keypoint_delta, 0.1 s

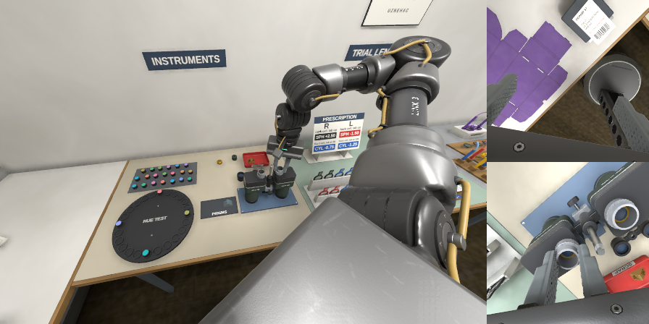R 134 426 409, 0 100 0, -96 0 27, 24. L -613 194 -164, 0 100 0, 78 0 63, 110. Base. Head -39 44. Camera 1463, 0 70 72, 100 0 0

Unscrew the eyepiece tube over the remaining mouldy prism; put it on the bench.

R500499499477501517523501483 L500500499 B500500500
